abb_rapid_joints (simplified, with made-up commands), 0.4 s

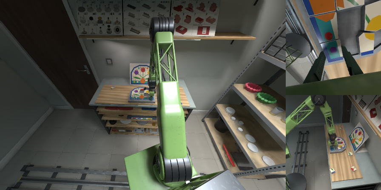R joints 16 48 122 0 9 -83, 699 -186 930, 0 0 -100, 92 -39 0, 49. Torso joints 816. Base. Camera 17 167 1740, 67 -24 -70, -34 -94 0
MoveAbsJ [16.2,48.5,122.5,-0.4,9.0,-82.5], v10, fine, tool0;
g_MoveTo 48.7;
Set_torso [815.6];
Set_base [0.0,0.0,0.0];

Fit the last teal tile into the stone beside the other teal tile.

g_MoveTo 64.0;
Set_base [0.1,0.1,0.0];
